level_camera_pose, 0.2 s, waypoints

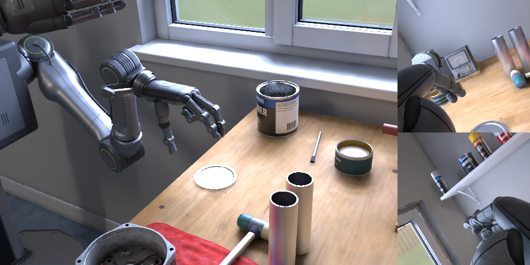R -189 151 809, 59 17 79, 78 -37 -50, 114, tips 18 -13 147, 25 124 148, 5 125 149, -15 125 145, -33 123 122. L -49 516 896, 35 88 -33, -84 45 31, 110, tips 18 8 148, 28 -120 149, 8 -120 149, -11 -48 79, -25 -47 71. Camera 1503, -4 48 87, 100 7 0
R453538452559517579578463450114t500500500i500500500m500500500r500500500l500500500 L488629474535588467416545531110t500500500i500500500m500500500r500500500l500500500

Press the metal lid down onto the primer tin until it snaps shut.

L490632472528593474413535534110r499500500
